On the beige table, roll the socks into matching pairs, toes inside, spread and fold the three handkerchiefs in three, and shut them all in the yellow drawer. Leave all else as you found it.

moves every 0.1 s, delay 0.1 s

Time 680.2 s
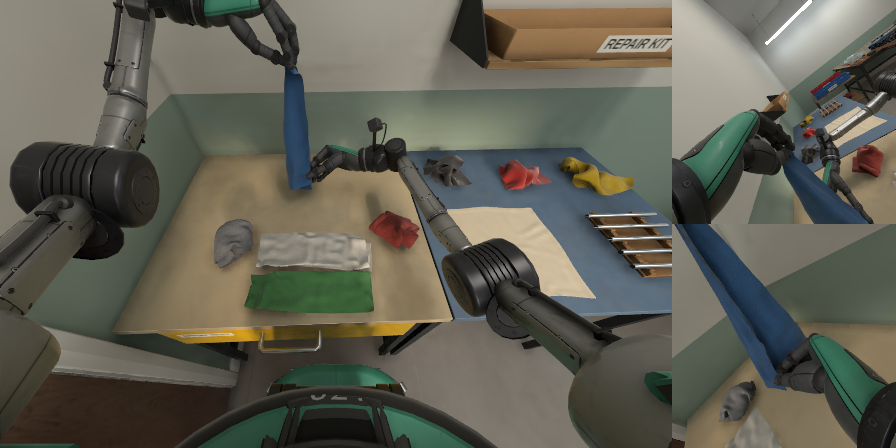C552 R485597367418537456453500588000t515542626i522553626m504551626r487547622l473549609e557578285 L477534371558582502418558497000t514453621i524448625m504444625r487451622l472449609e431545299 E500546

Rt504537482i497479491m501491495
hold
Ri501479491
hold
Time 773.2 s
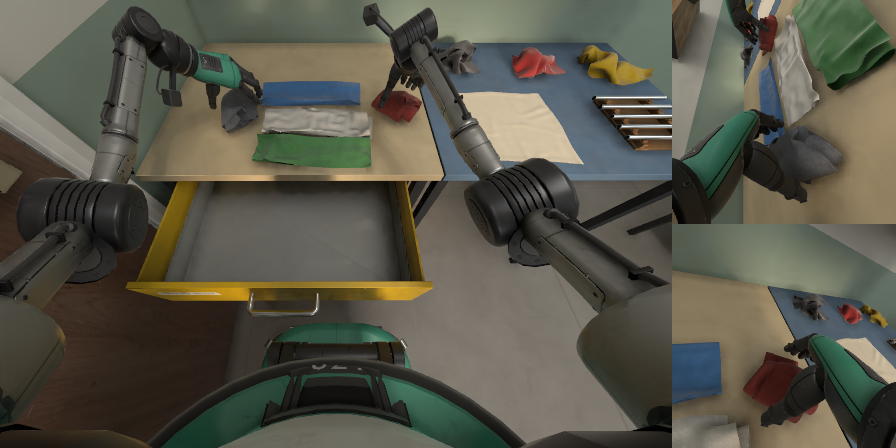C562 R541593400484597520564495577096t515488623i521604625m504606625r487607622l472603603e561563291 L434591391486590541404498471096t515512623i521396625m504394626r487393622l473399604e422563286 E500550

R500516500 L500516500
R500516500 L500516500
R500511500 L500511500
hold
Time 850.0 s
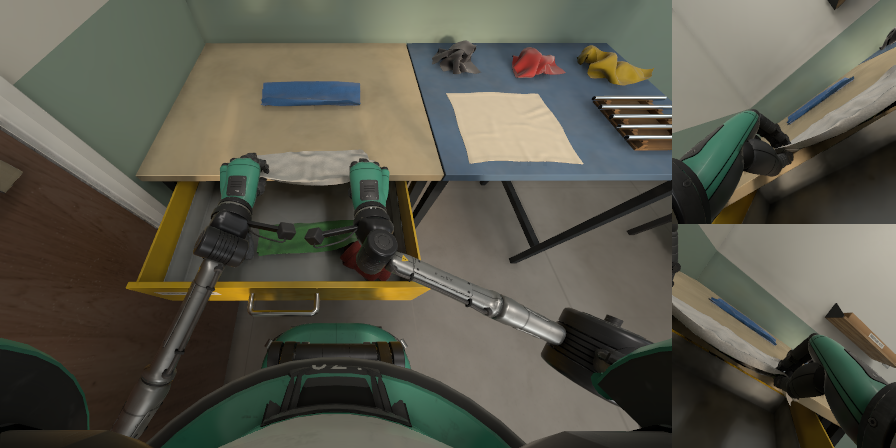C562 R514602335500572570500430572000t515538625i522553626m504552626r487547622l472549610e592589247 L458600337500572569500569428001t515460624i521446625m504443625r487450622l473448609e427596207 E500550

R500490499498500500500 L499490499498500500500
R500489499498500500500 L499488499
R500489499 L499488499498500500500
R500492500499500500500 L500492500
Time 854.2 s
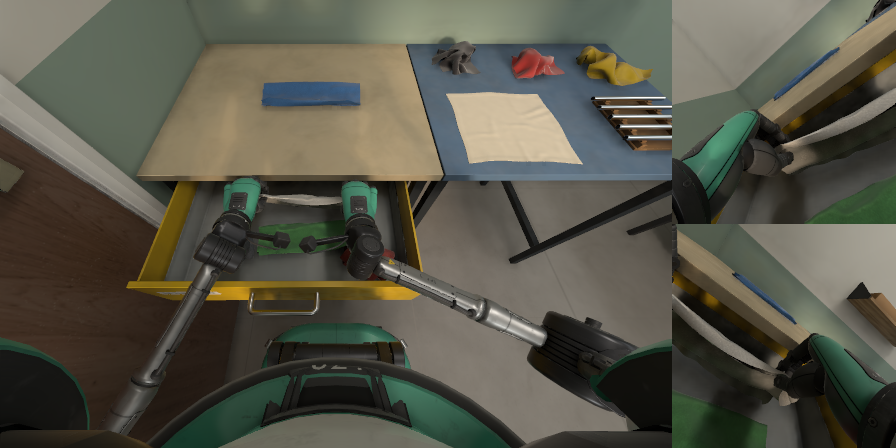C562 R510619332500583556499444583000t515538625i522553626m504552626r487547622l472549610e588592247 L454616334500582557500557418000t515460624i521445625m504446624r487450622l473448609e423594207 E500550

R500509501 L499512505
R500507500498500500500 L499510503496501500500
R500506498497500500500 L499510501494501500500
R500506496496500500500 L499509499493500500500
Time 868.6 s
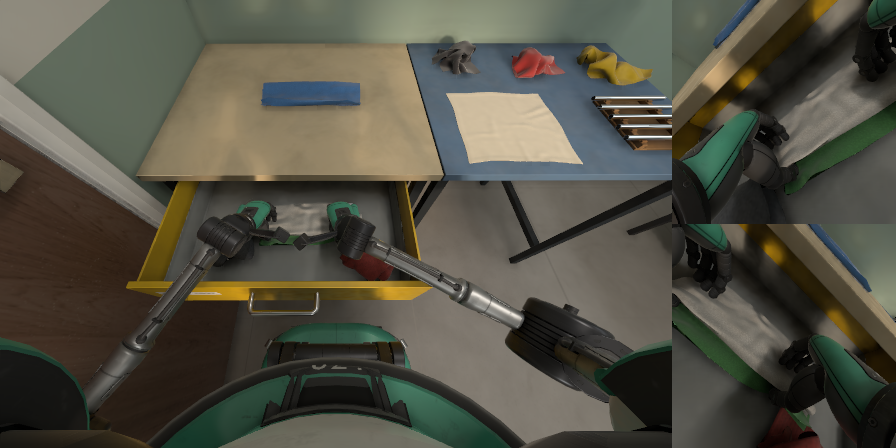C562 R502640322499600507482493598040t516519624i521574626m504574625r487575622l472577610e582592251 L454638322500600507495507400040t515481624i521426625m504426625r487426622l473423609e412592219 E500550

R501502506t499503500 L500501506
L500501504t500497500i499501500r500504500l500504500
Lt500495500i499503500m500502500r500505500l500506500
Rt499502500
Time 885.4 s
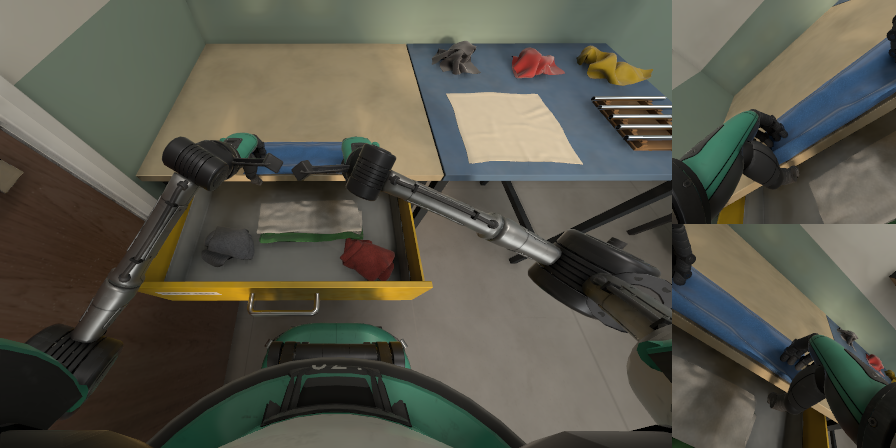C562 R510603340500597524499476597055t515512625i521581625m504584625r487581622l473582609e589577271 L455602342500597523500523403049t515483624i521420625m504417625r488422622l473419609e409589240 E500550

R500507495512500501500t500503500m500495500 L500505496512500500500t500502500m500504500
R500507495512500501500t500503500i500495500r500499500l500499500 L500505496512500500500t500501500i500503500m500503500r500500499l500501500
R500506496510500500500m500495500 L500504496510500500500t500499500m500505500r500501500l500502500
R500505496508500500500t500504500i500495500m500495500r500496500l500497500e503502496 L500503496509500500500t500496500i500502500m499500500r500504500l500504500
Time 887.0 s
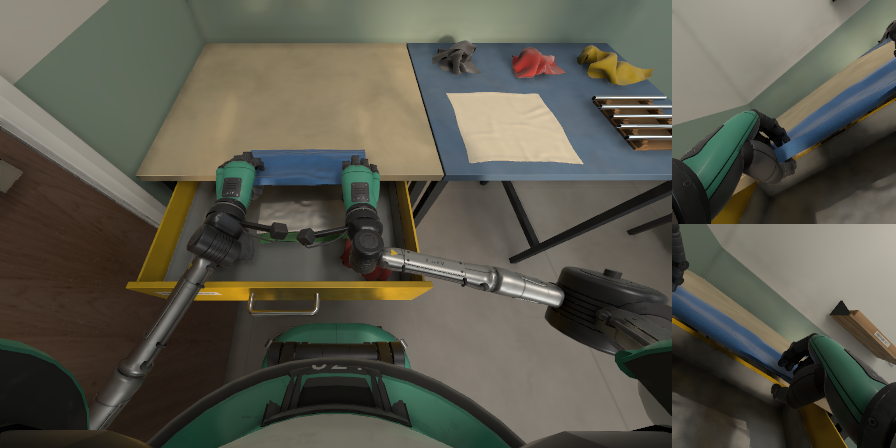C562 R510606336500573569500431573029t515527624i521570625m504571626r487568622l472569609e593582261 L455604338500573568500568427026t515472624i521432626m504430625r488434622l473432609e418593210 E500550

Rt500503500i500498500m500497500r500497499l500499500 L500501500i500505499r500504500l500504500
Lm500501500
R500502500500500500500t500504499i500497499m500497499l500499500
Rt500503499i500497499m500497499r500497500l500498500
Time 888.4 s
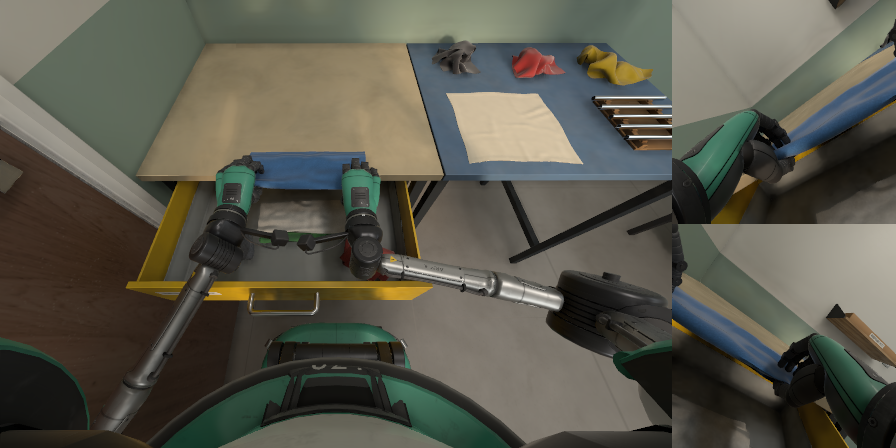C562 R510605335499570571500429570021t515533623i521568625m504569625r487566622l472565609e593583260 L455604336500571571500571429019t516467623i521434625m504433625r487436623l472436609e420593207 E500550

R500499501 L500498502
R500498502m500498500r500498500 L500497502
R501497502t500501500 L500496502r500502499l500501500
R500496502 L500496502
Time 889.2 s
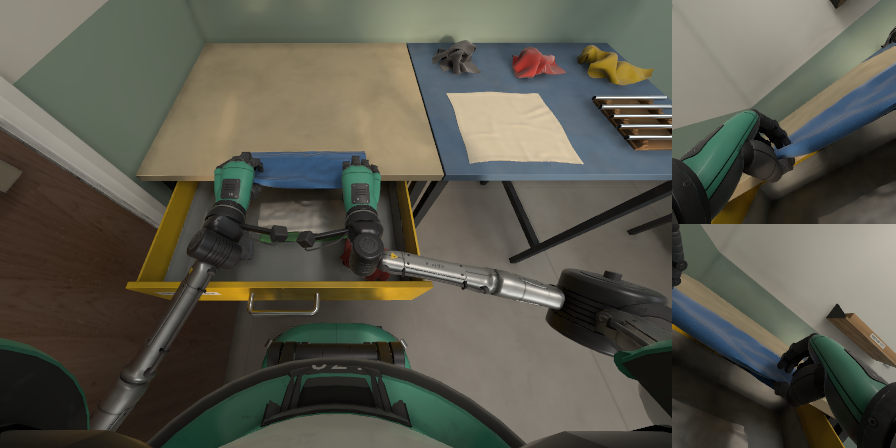C562 R510604335500571571500429571017t516533623i521565625m504566625r487563622l472565609e593582260 L455602337500571570500570429015t516466623i521438624m504434625r488439621l472438609e419593209 E500550

R500498499t500501500m500499500 L500498500
Ri500499500r500499500l500499500 Lt500497500i500504500m500505500r500505500l500505500
R500498500t500501500m500499500 Lt500496500i500505500m500506500r500505500l500505500
Rt499496501i500501500r500498500l500499500 L500499499i500505500m500506500r500505500l500505500
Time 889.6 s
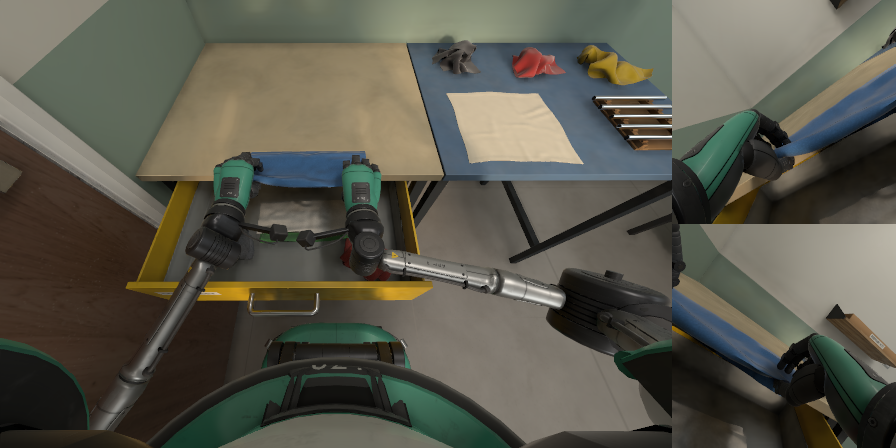C562 R510603335500571571500429571015t516535623i521564625m504565625r487562622l472564609e593582260 L455601337500571571500571429011t515465624i521440625m504438626r488444621l472442609e418593209 E500550

R500499500t499500501i500497500m500496500r500494500l500495500 Lt500497500i500505500m500506500r500505500l500506500
Lt500496500i500505500m500506500r500505500l500505500
Rt500503501m500496501r500494499l500495500 Lt500496500i500505500m500506500r500504500
Rt500503500i500497500m500496500r500494499l500495500 Lt500496500i500506499m500506499
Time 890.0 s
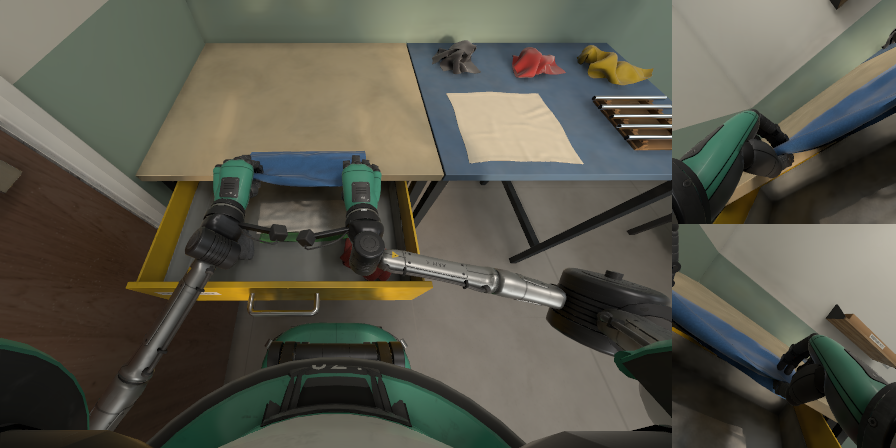C562 R510603335500571571500429571013t515534624i521562625m504562625r487557622l472560609e593582260 L455601337500571570500570429002t515462624i521445626m504446626r487450622l472449609e418593209 E500550

Rt500504500i500497500m500495500r500494500l500495500 Lt500494500i500507498m500507499
Rt500505500i500497501m500494500r500495500l500495500 Li500507498
Ri500497500m500495500r500495500l501494500 Lt501491497i499505498m500503498
Rt500504500i500496500m500495500 Lt501489496i499506498m500504497
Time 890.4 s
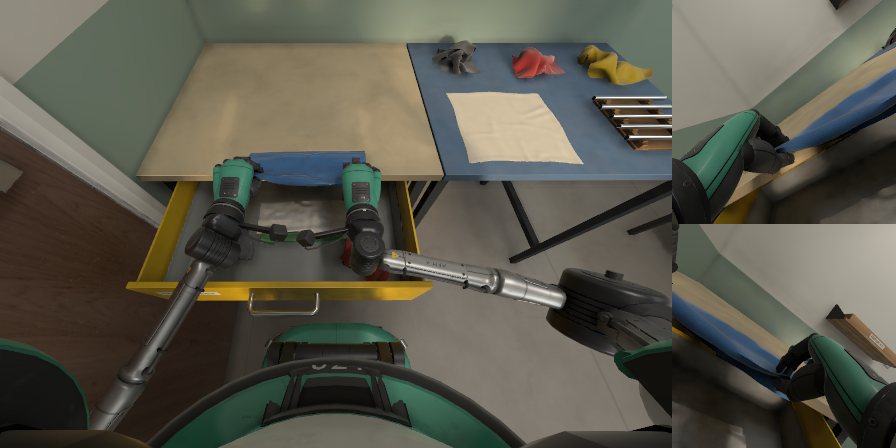C562 R510603335500571571500429571005t515538624i521559625m504557626r487550622l472554609e593582260 L455601337500571571500571429000t515463626i522448626m504449627r487453622l472451609e418593209 E500550

Rt500505500i500495500m500494500 Lt501489496m500505497
Rt500506500i500495500m500494500
Ri500494499m500494499 Li499507498
Rt500506499i500493499
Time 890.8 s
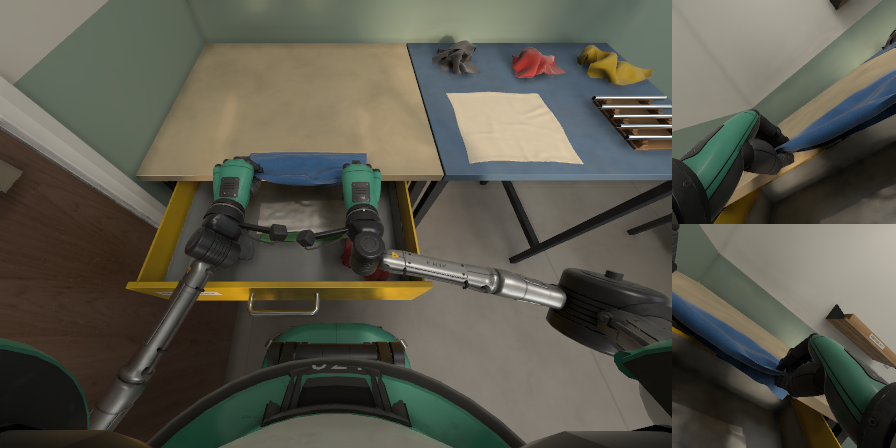C562 R510603335499571571500429571000t515540625i521555626m504551627r487547622l473549609e593582260 L455601337500571571500571429000t515462625i521448626m503449626r487453622l472451609e418593209 E500550

Rt500503499i500493499
Rt500504498
Rt500510497i499496498m500496498
Rt500512496i499496498
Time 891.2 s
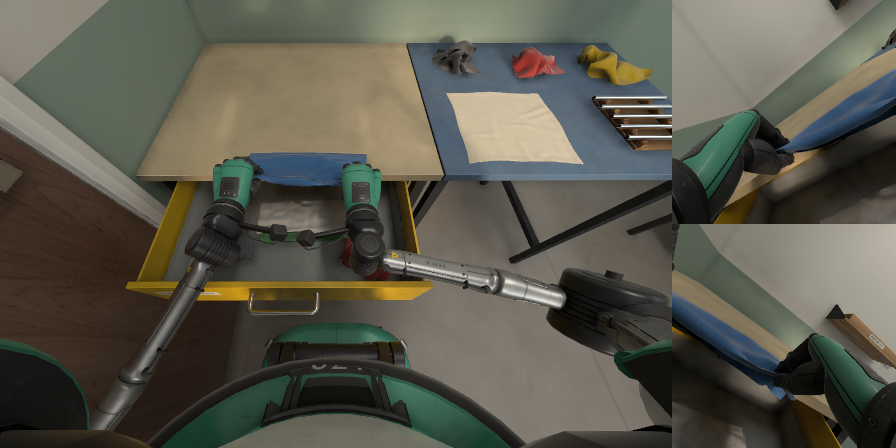C562 R510603335500571571500429571000t515538626i522552626m504549626r487547621l473549609e593582260 L455601337500571571500571429000t515463625i521448626m503450626r487453622l472451609e418593209 E500550

hold
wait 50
R500501500
Rt500508498i500496499m501499499r500502500l499501500
R500502499t500500499i500502500m501506500r500508500l500505500
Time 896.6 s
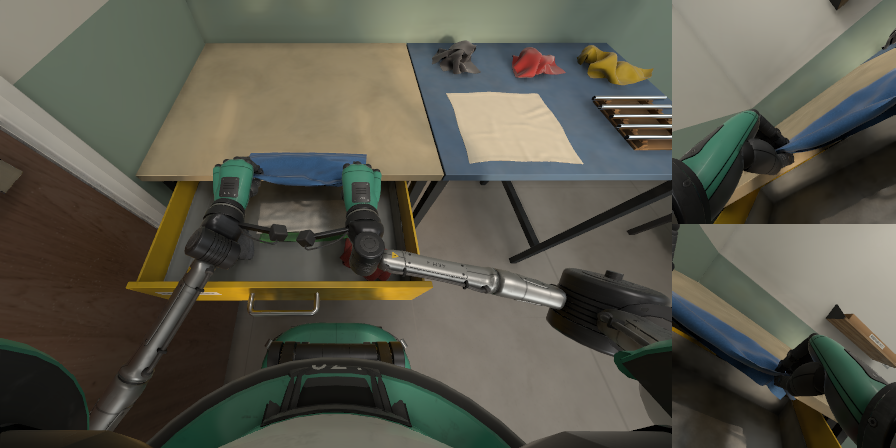C562 R510603335499571571500429571000t515540625i521553626m503549626r487547621l473549609e593582260 L455601337500571571500571429000t515463625i521448626m503450626r487453622l472451609e418593209 E500550

R500503499t500501499i500500499m500504499r500506500
R500503499t500495499i499505499m500509499r501508500l500508500
R500503499t500498499i499502499m500502499r500503500l500504500
R500503499t500494499i500507499m500506500r500507500l500506500
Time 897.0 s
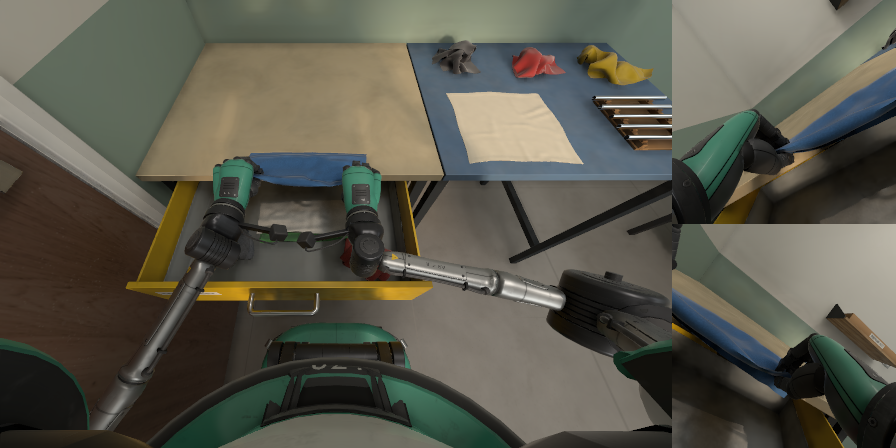C562 R510604335499571571500429571003t515538625i521555625m504556625r488555621l473556609e593582260 L455601337500571571500571429000t515463625i521448626m503450626r487453622l472451609e418593209 E500550

R500504499t500497500i500503501m500502501r500504500l500504500
R500504499t500492501i500508501m500508501r500508500l500507500
R500504499t500496500i500506501m500505500r500504500
R500504500t500492500i500512500m500511500r500508500l500508500e499499502
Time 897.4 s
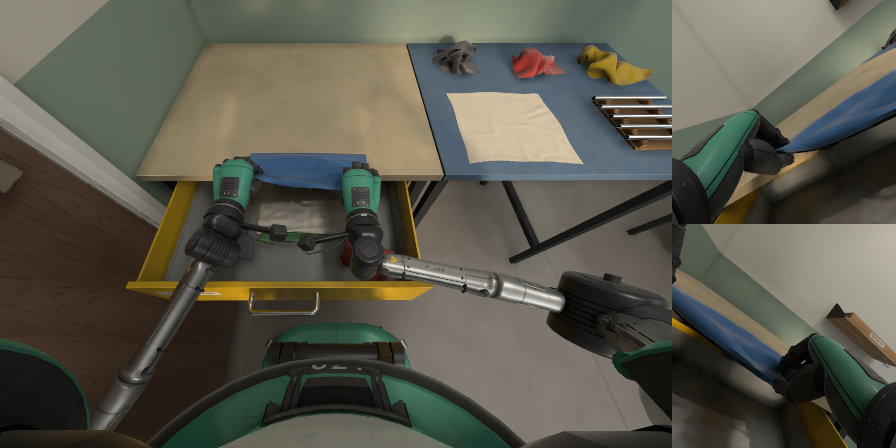C562 R510605334499571571500429571013t515532625i521560625m504560625r487562621l473563609e593583260 L455601337500571571500571429000t515463625i521448626m503450626r487453622l472451609e418593209 E500550

R500503502t500499500i500506501m500505501r500501500l500502500
R500501504497500500500t500495500i500511500m500510501r500505500l500506500
R500500505494500499500i501510501l500503500
R501500507492500499500t500496500i501512501m500512502r500504500l500505500
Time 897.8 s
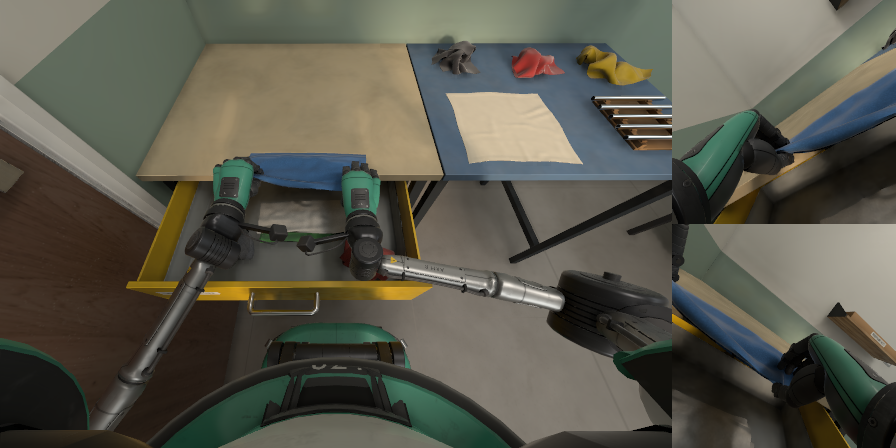C562 R510606334499572569500431572022t515527624i521565624m504565624r487567621l473569609e593582260 L455601337500571571500571429000t515463625i521448626m503450626r487453622l472451609e418593209 E500550

R501499510491500500500i501512502m500512502r500503500
R501499512491500500500t500498500i501514502m500513503r500503500l500503500
R501500513491501500500t500497500i501517502m500514503r500505501l500503500
R500503512491500500500t500497500i500511502m500509502
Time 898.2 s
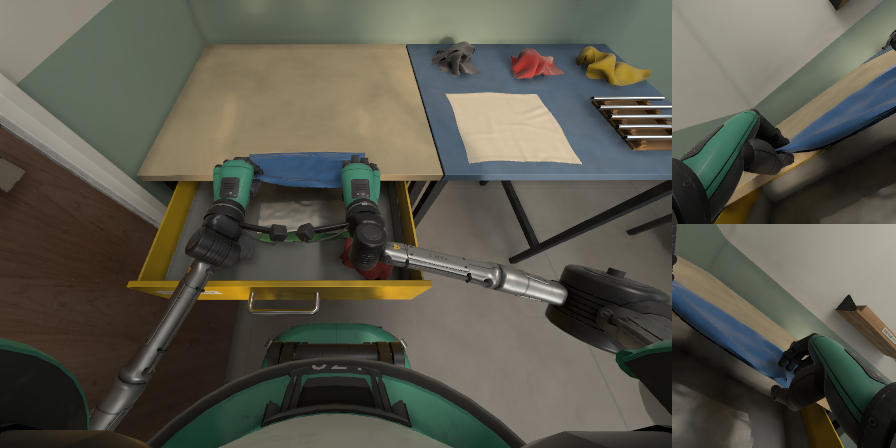C562 R510606336500580560500440580036t515524624i521575625m504575625r487571621l473573609e593582262 L455601337500571571500571429000t515463625i521448626m503450626r487453622l472451609e418593209 E500550

R499500506493500500500t500496500i500498500m500500499r500503500l500503500
R499499503494500500500i499494500m500497500r500502500
R500499503494500500500t500497500m500497500r500503500l500503500
R500500504493499500500m500497500r500502500
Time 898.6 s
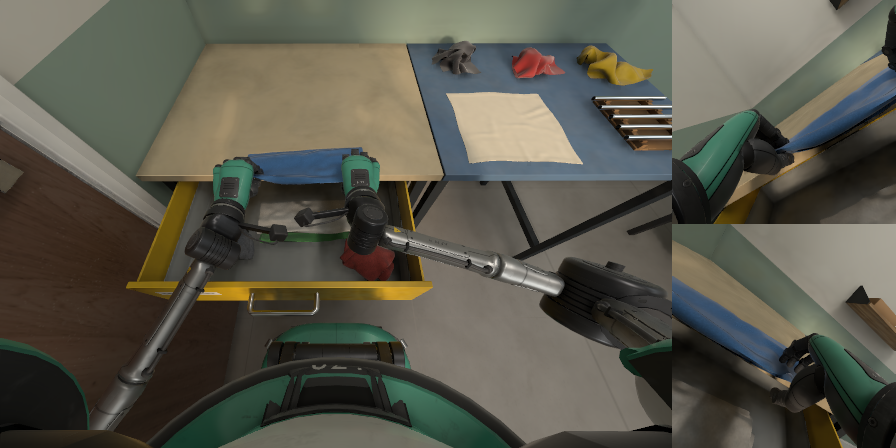C562 R510605338500585553500447585043t515520624i521577626m504578625r487575622l473576609e592581264 L455601337500571571500571429000t515463625i521448626m503450626r487453622l472451609e418593209 E500550

R500501504493499500500t500497500i500500499m500499500r500502500l500503500
R500502504493500500500
R500502504493500500500i500501500
hold
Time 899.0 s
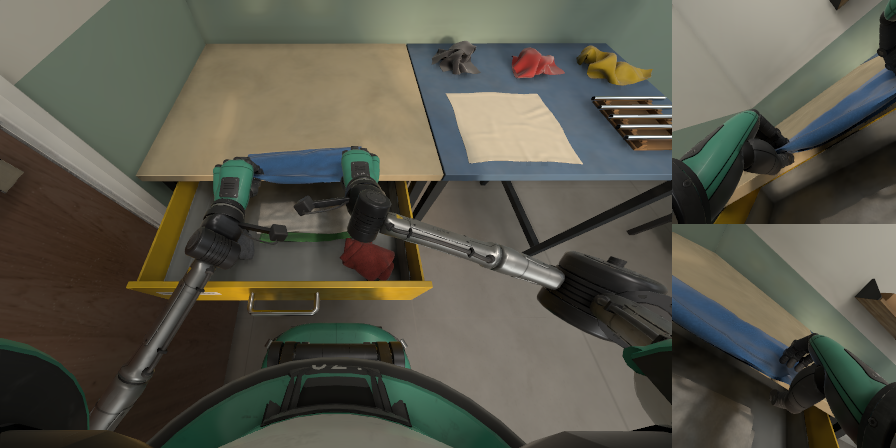C562 R510605339500589545500455589045t515517624i521576625m504577625r487577622l472579609e591580266 L455601337500571571500571429000t515463625i521448626m503450626r487453622l472451609e418593209 E500550

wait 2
R500503501t500501500i500499500m500498501r500499500l500499500
R501503502500500500500t501504500i500498500m500500501r500495500l500495500
R501503502t500502500m500499501r500498500l500499500
R501503502501500500500t500502500r500495500l500496500
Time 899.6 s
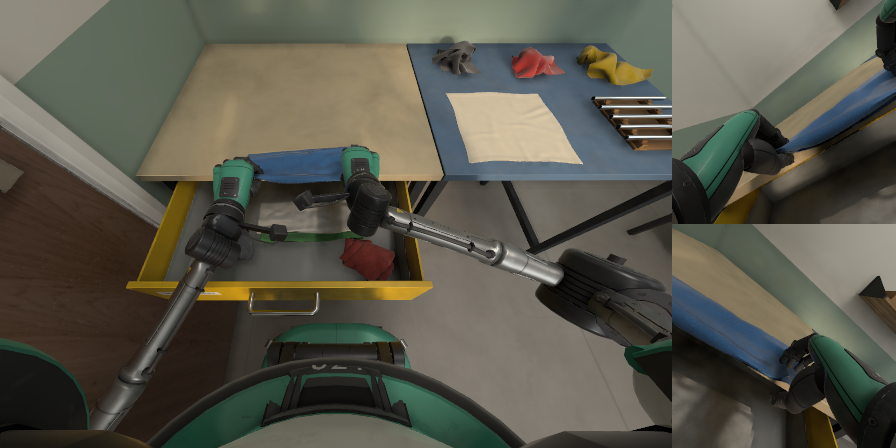C562 R510605340499590544500456590043t515518624i521576625m504577625r487576622l472578609e591579267 L455601337500571571500571429000t515463625i521448626m503450626r487453622l472451609e418593209 E500550

Rt500505499i500497499m500498500l500496500e500498502
R500502500501501500500t500503500i500496500m500496500r500498500l500497500
R500502500501501500500m500495500
R500502499502500500500t500501500i500496500r500499500l500499500
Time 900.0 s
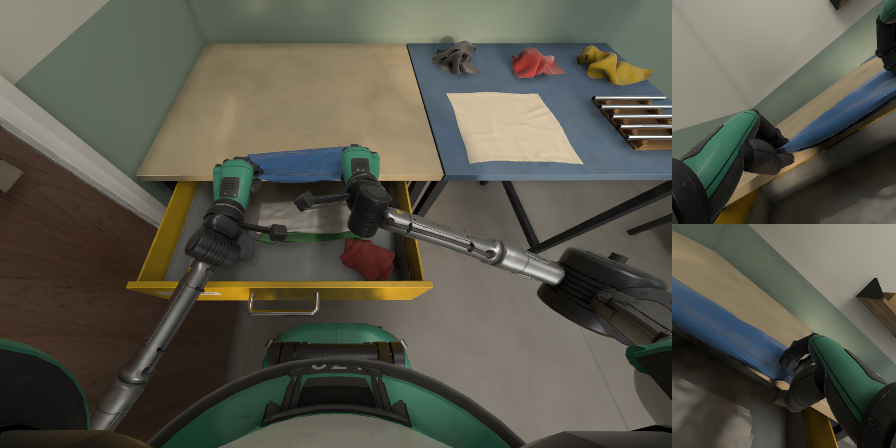C562 R510605340500589546500454589037t515523624i521573625m504576625r487572622l472573609e591579267 L455601337500571571500571429000t515463625i521448626m503450626r487453622l472451609e418593209 E500550

R500502498i500497500m500495500
R500502497502500500500i500499500m500499500r500496500l500497500
R500502496502500500500t500505500i500497500m500499500l500497500
R500502496503500500500t500503501i500495500m500495500r500497500l500497500
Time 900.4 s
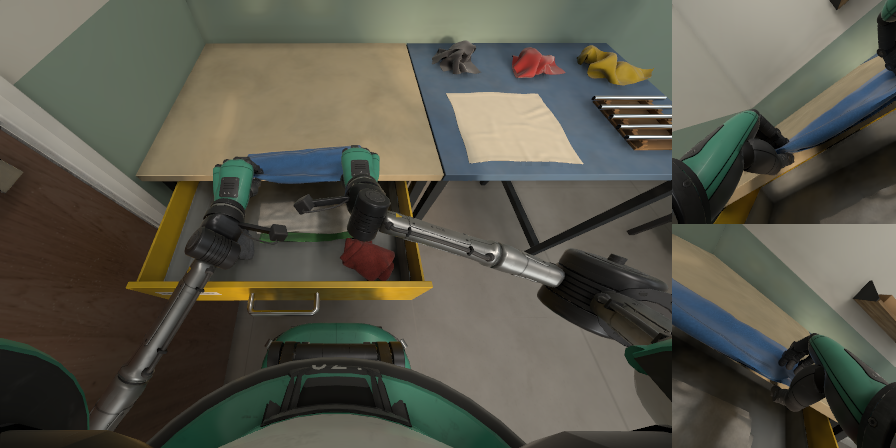C562 R510604340500588548500452588034t515523624i521571625m504574625r487570622l472572609e591579266 L455601337500571571500571429000t515463625i521448626m503450626r487453622l472451609e418593209 E500550

R500502496503500500500
R500502497504500500500t500502500i500494500m500494500r500497500l500498500
R500502497505500500500m500494500
R500502496505500500500t500504499i500495499m500494499r500497500l500497500
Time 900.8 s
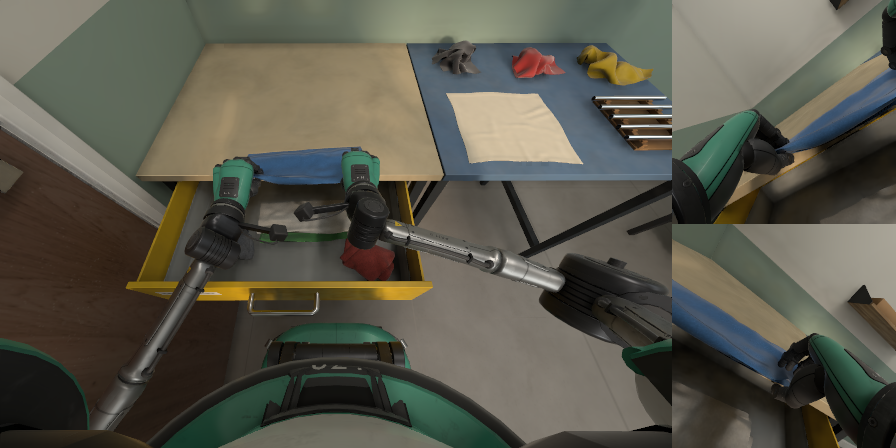C562 R510604339500585553500447585028t515527625i521569626m504571626r487567622l472569609e592580265 L455601337500571571500571429000t515463625i521448626m503450626r487453622l472451609e418593209 E500550

R500502496505500500500t500501500i500497499m500496499l500497500
R500502496504500500500t500504499i500495499m500498499r500496500l500495500
R500502498503500500500t500505499m500498499
Rr500497500
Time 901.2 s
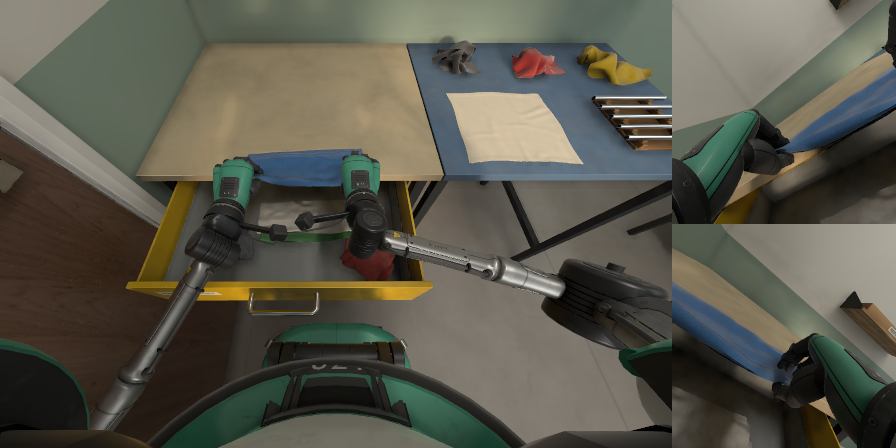C562 R510604338500581559500441581022t515530624i521566625m504568626r487564622l472565609e592581263 L455601337500571571500571429000t515463625i521448626m503450626r487453622l472451609e418593209 E500550

Ri500496499
Rm500499500l500499500
Rt500501500i500496499r500498499
R500502499m500499500
R500502498502500500500r500497500
R500503497505500500500t500501500i500496499m500498500l500499500
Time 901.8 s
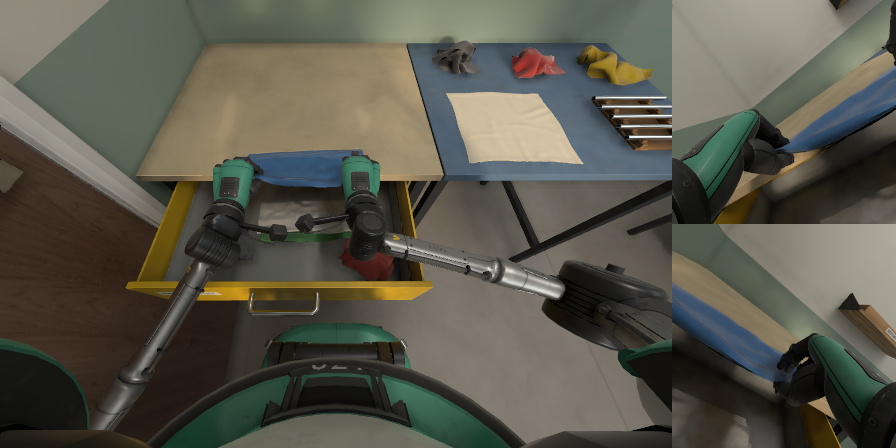C562 R510604338500580560500440580016t515534623i521564625m504566625r487562622l472562609e592581263 L455601337500571571500571429000t515463625i521448626m503450626r487453622l472451609e418593209 E500550

R500503496507500500500
R500503496507500500500
R500503496507500500500t500501500i500496500
R500502497506500500500r500497499l500499500e501500499
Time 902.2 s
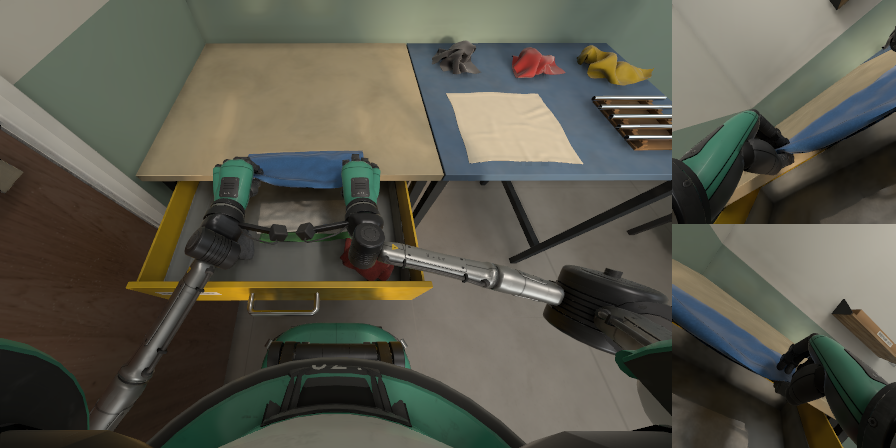C562 R510604337500575567500433575013t516535623i521563625m504565625r487561623l472561609e592582261 L455601337500571571500571429000t515463625i521448626m503450626r487453622l472451609e418593209 E500550

R500501497504500500500m500499500
Rt500501500i499495499m500498500l500498500
R500500498t500502500r501498500
R500499499
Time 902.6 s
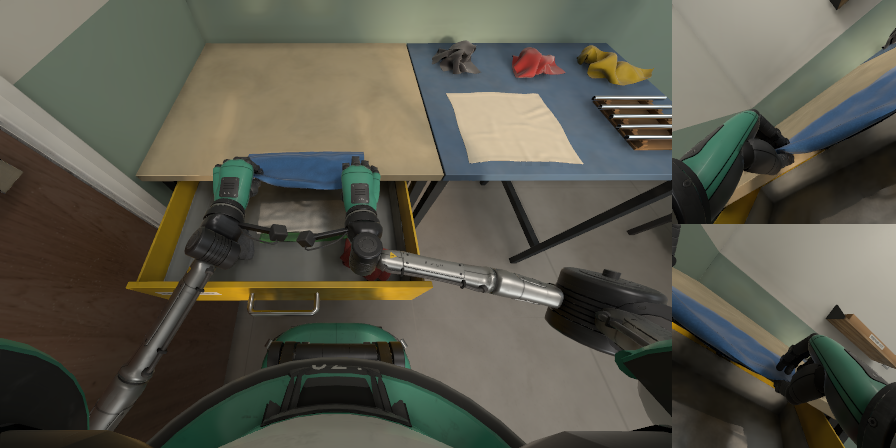C562 R510604336500570571500429570011t516536623i521562626m504563625r487559622l472560609e593582261 L455601337500571571500571429000t515463625i521448626m503450626r487453622l472451609e418593209 E500550

R500498499i500496499m500499500r500498500l500499500
R500497499t500501500m500499500r500498500
R500497499t500501500l500499500
R500497500t500502500i500498500m500499500r500498500
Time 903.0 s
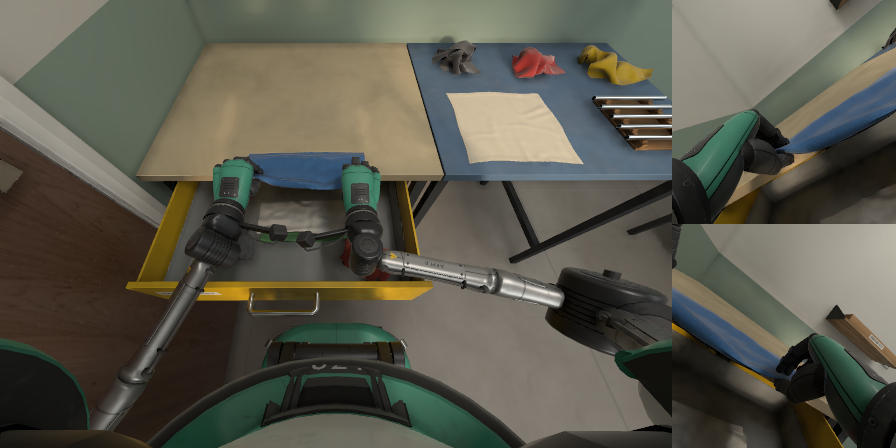C562 R510604335500570571500429570007t516538623i521558625m504562625r487557622l472558609e593582261 L455601337500571571500571429000t515463625i521448626m503450626r487453622l472451609e418593209 E500550

R500497500m500499500l501499500 L499500500
Rm500498500l501499500
R500498499t500502500i500498500r500499500l500498500 L500499500
Rm500498500r500498500 L500499500
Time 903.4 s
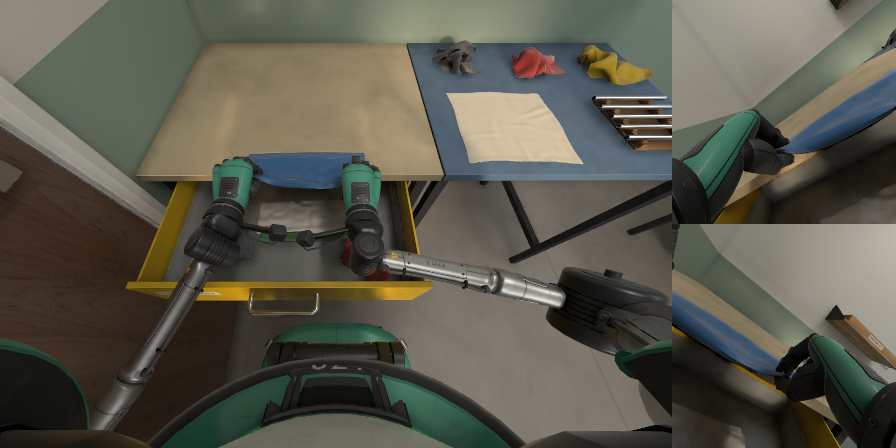C562 R510603335500570571500429570004t516539623i521556625m504561625r487555622l473557609e593582261 L455600337500571571500571429000t515463625i521448626m503450626r487453622l472451609e418593209 E500550

Rl500498500
R500499500t500502499i500497499m500498500r500498500l500498500
R500499499t500503499 L500499500m501503499
hold
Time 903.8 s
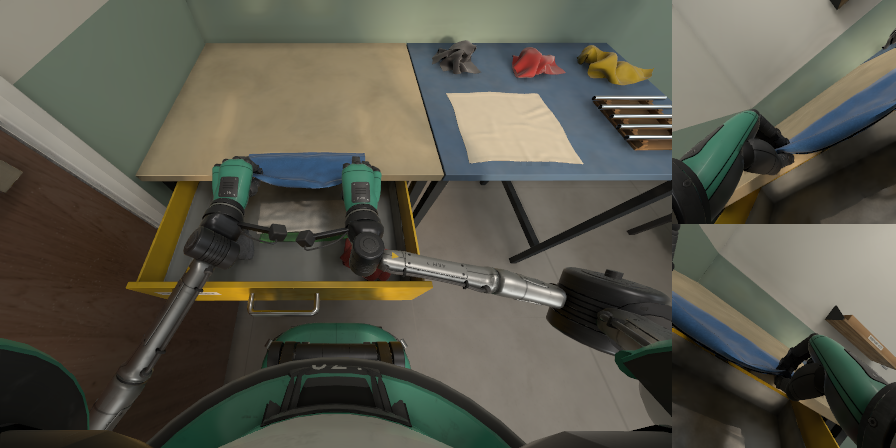C562 R510602335500570571500429570002t516540624i521555625m504559625r487553622l472555609e593582261 L455600337500571570500570429000t515463625i521448626m503450626r487453622l472451609e418593209 E500550

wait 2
Rr500499500
R500498500499500500500 L500498500
R500496500 L500496500
R500493500498500500500 L500494500499500500500
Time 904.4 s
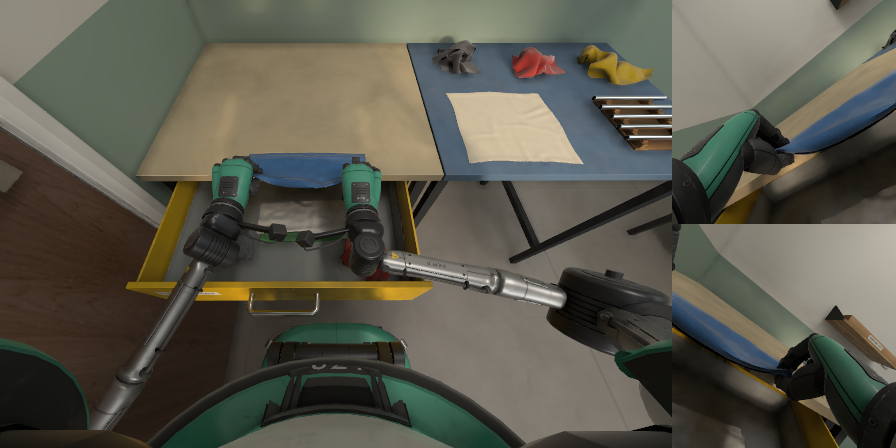C562 R510602335500571571500429571001t516540623i521555625m504558625r487552622l472554609e593582261 L455600337500571570500570429000t515463625i521448626m504450626r487453622l472451609e418593209 E500550

R501493500 L500493500498500500500e489497507
R501492500498500500500 L499493499498500500500
R501493500498500500500l500499500 L499493499498500500500
R500492499 L500493500498500500500
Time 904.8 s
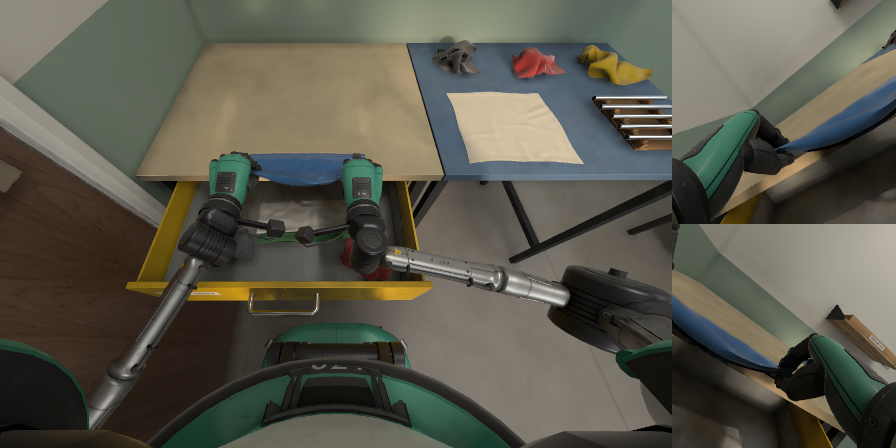C562 R510599335500572569500431572001t516541623i521555625m504558625r487551622l472554609e594581261 L455597337500572569500569428000t515462625i521448626m504451626r487453622l472451609e414592211 E500550

R500493499498500500500 L500492500498500500500
R500494500 L500494500
hold
L500499500
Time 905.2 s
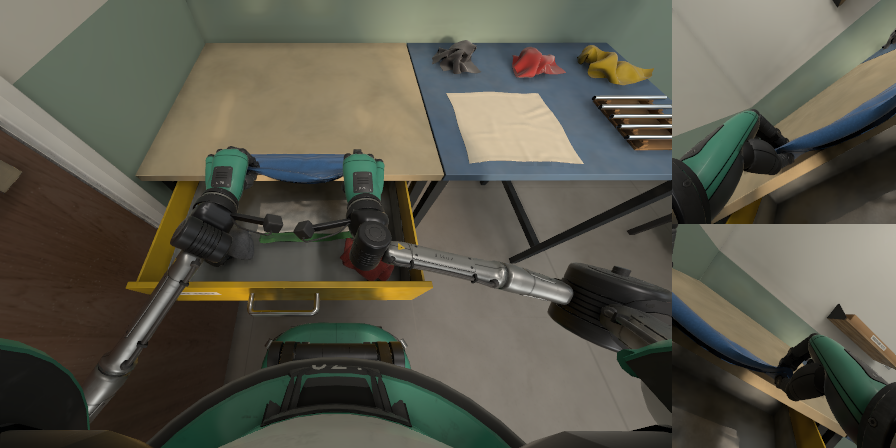C562 R510597335500574567500433574001t516541623i521555625m504558625r487551622l472553609e594581262 L455595336500574567500567426000t515462625i521448626m504451626r487453622l472451609e412591213 E500550

hold
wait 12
R500500494498500500500 L500500495498500500500
R501499489497500500500 L500499489497500500500
R501499487496500500500 L500499487496500500500
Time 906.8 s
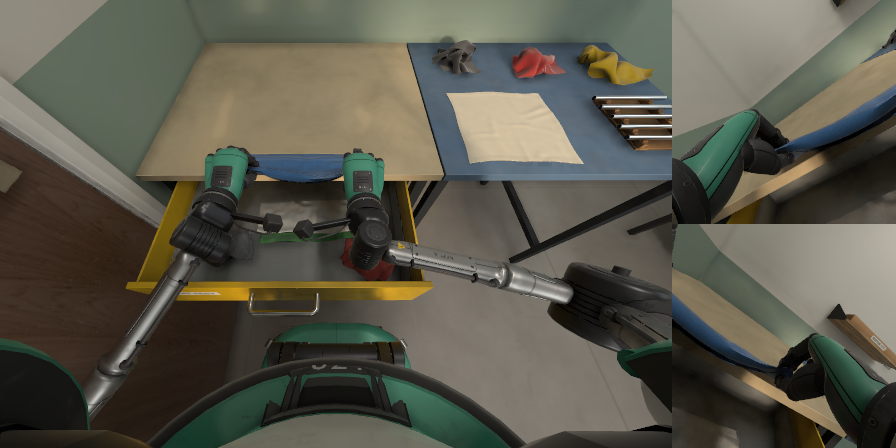C562 R510597334500575566500434575001t516541623i521555625m504558625r487551622l472553609e594581261 L455595336500575567500567425000t515462625i521448626m504451626r487453622l472451609e412591213 E500550

R502499488496500500500e503498499 L500499487496500500500
R501499489496500500500 L500499489496500500500
R501499490496500500500 L499499490496500500500
R501500491496500500500 L499499491496500500500
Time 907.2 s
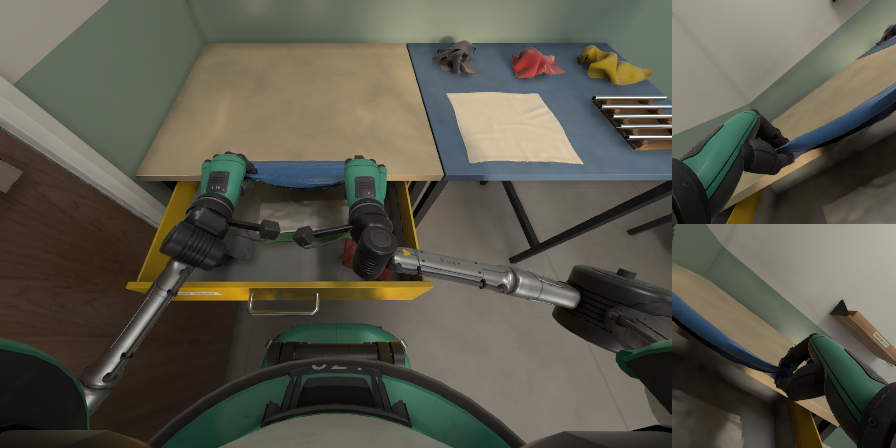C562 R511596329500578562500438578001t516541623i521555625m504558625r487551622l472553609e595581261 L455595331500578562500562422000t515462625i521448626m504451626r487453622l472451609e409589210 E500550

R501500492496500500500 L500499492496500500500
R501499494496500500500 L500499494496500500500
R500500495496500500500 L500500496496500500500
R500501497497500500500 L500502497496500500500
